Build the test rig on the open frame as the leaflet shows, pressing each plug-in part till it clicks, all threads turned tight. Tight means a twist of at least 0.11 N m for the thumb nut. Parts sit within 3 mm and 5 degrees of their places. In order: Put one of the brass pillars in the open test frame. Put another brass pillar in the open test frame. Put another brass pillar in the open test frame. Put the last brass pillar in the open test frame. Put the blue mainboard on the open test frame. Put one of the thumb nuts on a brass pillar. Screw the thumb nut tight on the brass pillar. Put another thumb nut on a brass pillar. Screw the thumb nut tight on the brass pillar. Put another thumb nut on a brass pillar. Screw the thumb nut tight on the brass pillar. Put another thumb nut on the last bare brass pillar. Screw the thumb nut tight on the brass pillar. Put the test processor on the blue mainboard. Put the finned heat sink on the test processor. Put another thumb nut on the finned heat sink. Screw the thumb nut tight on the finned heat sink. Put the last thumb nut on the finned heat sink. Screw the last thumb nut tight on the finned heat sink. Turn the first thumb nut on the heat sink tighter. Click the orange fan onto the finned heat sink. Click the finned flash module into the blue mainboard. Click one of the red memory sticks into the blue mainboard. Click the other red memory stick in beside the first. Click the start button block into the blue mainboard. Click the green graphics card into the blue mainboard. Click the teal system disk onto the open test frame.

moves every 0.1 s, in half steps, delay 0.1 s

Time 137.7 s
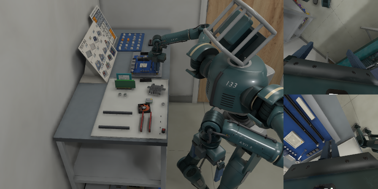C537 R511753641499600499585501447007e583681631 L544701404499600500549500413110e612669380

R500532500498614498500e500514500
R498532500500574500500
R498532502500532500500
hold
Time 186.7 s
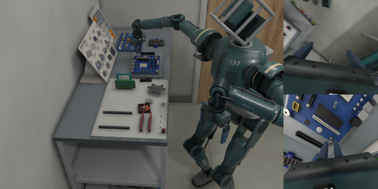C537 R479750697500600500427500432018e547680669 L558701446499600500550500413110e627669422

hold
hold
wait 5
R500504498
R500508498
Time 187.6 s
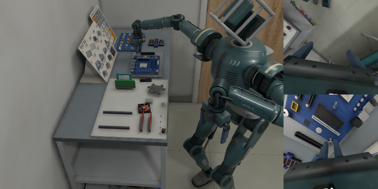C537 R479750697500600500427499432018e547680669 L558701446499600500550500413110e627669422

R500510498
R500510500
R500508500e500506502
R500508500e500508500
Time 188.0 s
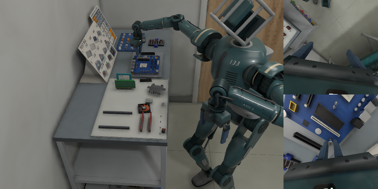C537 R479752697500600500427499432018e547680669 L558701446499600500550500413110e627669422

R500508500
R500512500
R500512500
hold
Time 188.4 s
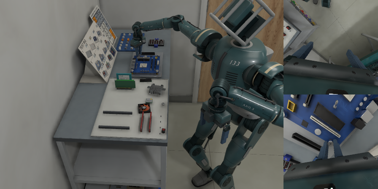C537 R479754697500600500426500432018e547681669 L558701446499600500550500413110e627669422

hold
hold
R498502498498550500500
R498502498498598500500
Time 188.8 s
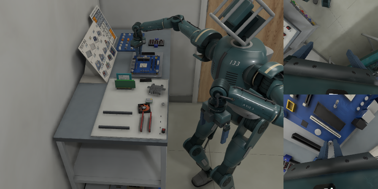C537 R479754697499600500424499435018e547681669 L558701446499600500550500413110e627669422

R500502498500620500500
R500502498500622500500
R500502498500622500500e500500502
R498502498500622500500
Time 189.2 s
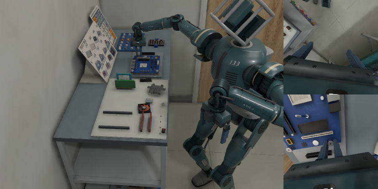C537 R479754697500600499401500515018e546680669 L558701446499600500550500413110e627669422

R498502498500622502500
R498502498500622502500
R498502498500622500500e502500500
R498502498500622500500
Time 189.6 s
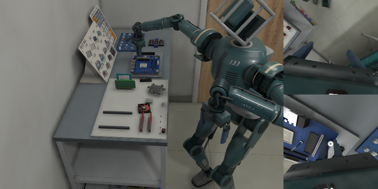C537 R480754697499600499440500580018e546680669 L558701446499600500550500413110e627669422

R498502498500622500500
R498502498500622500500
R498502498500622500500e502500500
R498502498502622500500
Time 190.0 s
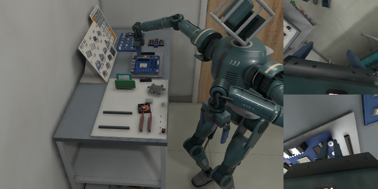C537 R480754697500600499536501593018e546680669 L558701446499600500550500413110e627669422

R498502498500620500500
R498502498500620500500
R498502498500622500500e500500500
R498502498500622500500
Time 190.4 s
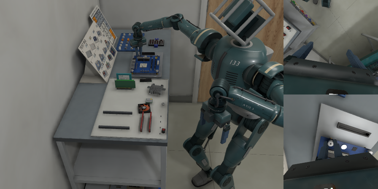C537 R479754697500600499595500531018e546679669 L558701446499600500550500413110e627669422

R498502498500622500500
R498502498500622500500
R498502498500622500500e500504502
R498502498500620500500
